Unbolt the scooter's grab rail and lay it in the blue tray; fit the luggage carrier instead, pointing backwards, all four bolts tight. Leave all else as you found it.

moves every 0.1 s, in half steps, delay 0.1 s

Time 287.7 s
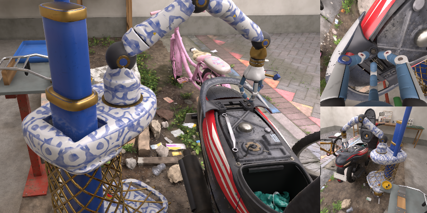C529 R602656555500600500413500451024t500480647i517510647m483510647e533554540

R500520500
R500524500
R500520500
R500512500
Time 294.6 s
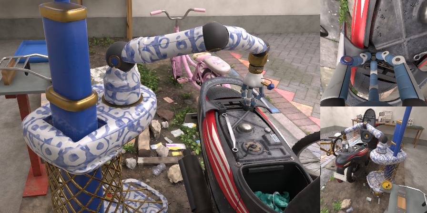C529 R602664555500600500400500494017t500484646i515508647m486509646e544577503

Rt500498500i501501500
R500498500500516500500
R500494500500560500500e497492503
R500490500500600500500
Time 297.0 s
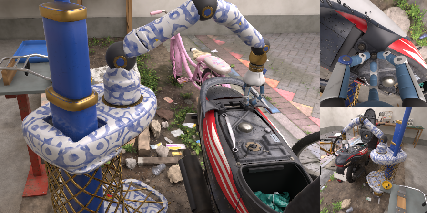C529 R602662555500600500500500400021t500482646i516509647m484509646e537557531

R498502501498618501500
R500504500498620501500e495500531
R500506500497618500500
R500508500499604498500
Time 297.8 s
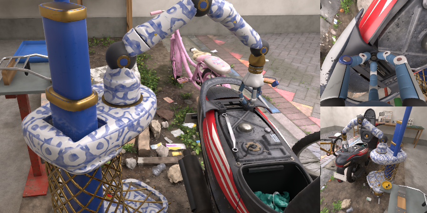C529 R602664555501600500413500451016t500485646i514508647m486508646e535557542

Rt500503501i496497500m504498500
Rt500501499i497499498m502499499
Rt500505497i493496495m506496496
Rt500508495i488493492m510494493
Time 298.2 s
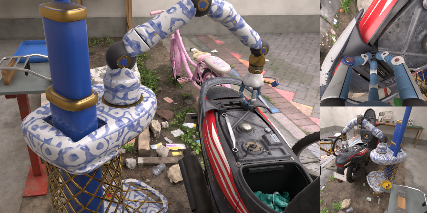C529 R602664555500600500413500451010t500487646i512507646m489506645e535558542

Ri489493494m509495495
R500500500501486502500
R500498500501442502500
R500498500500400500500t500508496
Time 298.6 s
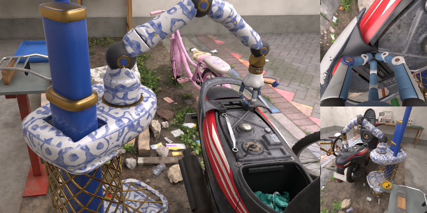C529 R602664555500600500424500435009t500488645i511507646m489505645e536558541

R500500500502382499500i489492493m511495494
R500500500502380499500t500509496i489491493
R500498500500380500500t500508496i490490493m512497494e508504461
R500498500501382502500i491490494
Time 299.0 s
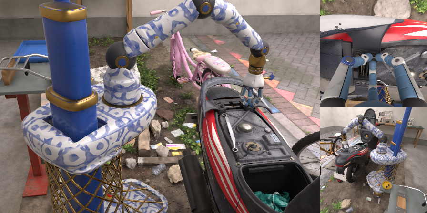C529 R602664555500600499503499400008t500489645i509508645m488504645e537558534

R500498500501382502500
R500498500502382499500i492489494m513498494
R500498500502382499500
R500498500501382502500e508510467
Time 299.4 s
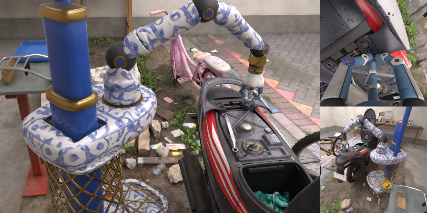C529 R602664555501600500579499439008t500489645i509507645m489504645e539559527

R500498500501380502500i492489494m513499494
R500498500500380500500
R500498500500382500500e508516467
R500498500501382502500
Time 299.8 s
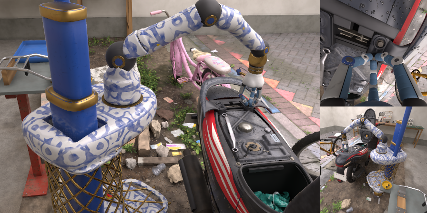C529 R602664555500600500593500535008t500488645i510506646m490506645e540562520

R500498500503380500500
R500498500502382499500
R500498500500382500500m510497495
R500498500500382500500e506520474
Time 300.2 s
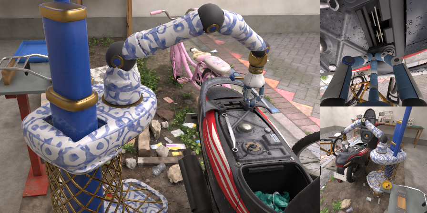C529 R602664555500600500541500591008t500488645i511505646m491506645e542566514

R500498500500382500500
R500498500500380500500
R500498500500382500500m509495495e506522476
R499500498502382499500
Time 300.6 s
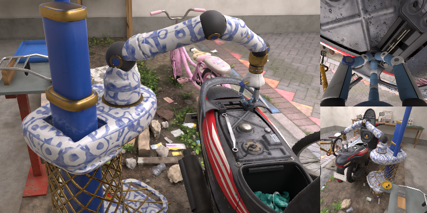C529 R602664555500600500445500583008t500488645i511505646m491506645e543570509

R500498500502382499500
R500498500500380500500
R502498499500382500500e506526482
R502498499500396500500
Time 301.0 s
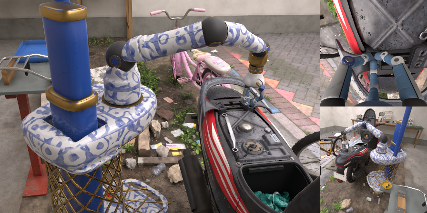C529 R602664555500600500402500520008t500488645i511505646m490506645e544575505

R502498499500440500500
hold
Ri490492494m508494495
hold
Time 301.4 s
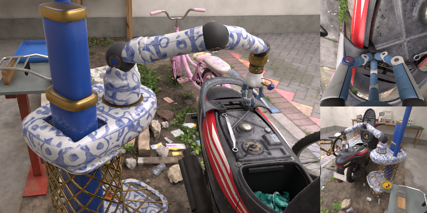C529 R602664555500600500400500494011t500487645i512506646m489508646e544576504

Rt500506497i493495496m506496497
Rt500501499i498499499m502499499
Rt500499500i501500500m500501500
Rt500498500i502500500m499501500
R500500500t500498500i502500500m499501500
Rt500497500i502501500m498501500
Rt500498500m499501499
hold
R500498500500514500500t500499500i502502500m499500500
R500494500500558500500t500498501m498500501
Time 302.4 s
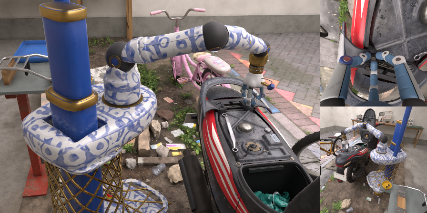C529 R602664555500600500400500495015t500484645i514507646m487509645e544576504

R500490500500600500500m497500501e495480510
R498488501500618500500t500498501i501501500e495476512
R498490501500620500500e493474517
R497496500498618501500e494478521
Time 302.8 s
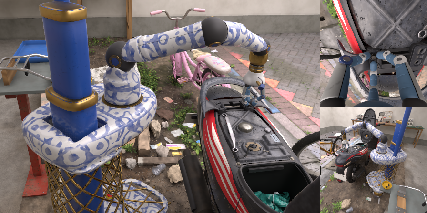C529 R602662555500600500423500563020t500482646i516508646m485509646e543571507

R500498500498618501500
R500498500500618500500
R500500500500620500500
R500500500500618500500e497484521
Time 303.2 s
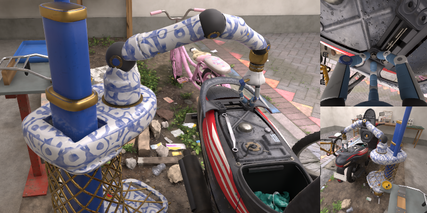C529 R602662555500600500512500599020t500482646i516509646m484509646e542566512

R501500502498620501500
R500500500498618501500
R498500501500618500500
R497498500500618500500e493484522
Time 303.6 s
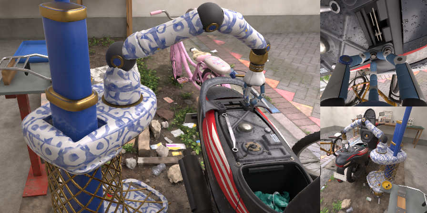C529 R602662555500600500578500562020t500482646i516509646m484509646e540562518

R499498498500620500500
R502500499500620500500
R501500502498618501500
R500498500498618501500e494490529
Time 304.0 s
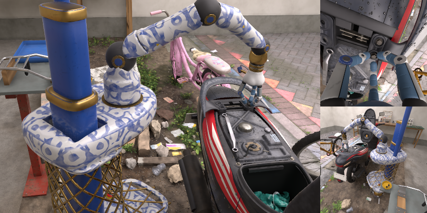C529 R602662555500600500597500477020t500482646i516509646m484509646e539559524

R498500501499620498500
R498500501499618498500
R500500500498618501500e492494528
R500500500498620501500
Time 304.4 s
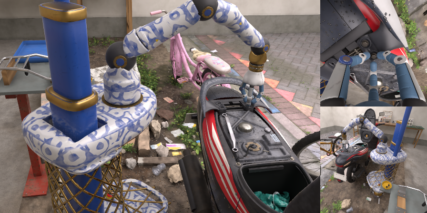C529 R602662555500600500543500410020t500482646i516509646m484509646e537557531

R500500500500618500500
R500500500499618498500
R499504498497620500500e494500529
R498506501498618501500
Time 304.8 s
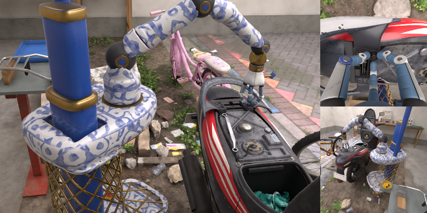C529 R602662555500600500456500410020t500482646i516509646m484509646e536557538

R500508500500602500500
R500508500499558498500
R500506500499520498500t500504500i497499500m502499500
R500504500500502500500t500504500m503498500
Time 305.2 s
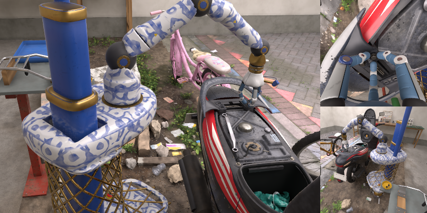C529 R602664555500600500413500451020t500482646i516509646m484509646e535557542

Rt500504500i496498500
Rt500504500i496498500m504498500
Rt500499500
Rt500501499i498499499m502499499
